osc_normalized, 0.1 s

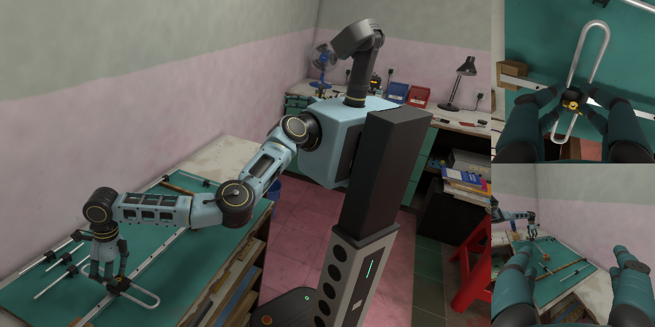R 385 -78 368, 19 98 -7, 98 -18 12, 112, tips 19 -66 131, 19 66 131, -19 66 131, -19 -66 131. L 116 740 100, 0 0 -100, 73 -69 0, 18, tips 19 17 131, 19 -17 131, -19 -17 131, -19 18 131. Base. Camera -584 862 804, 71 -53 -47, -56 -83 9

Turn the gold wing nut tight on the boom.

[0.000, 0.000, 0.000, 0.000, 0.000, 0.000, -1.00, 0.000, 0.000, 0.000, 0.000, 0.000, 0.000, 0.000, 0.000, 0.000, 0.000, 0.000, 0.000, -0.008, 0.005, 0.000, 0.000, 0.001, 0.137, 0.68, 0.000, 0.000, 0.000, 0.000, 0.000, 0.000, 0.000, 0.000, 0.000, 0.000, 0.000, 0.000, 0.000, 0.000, 0.000]
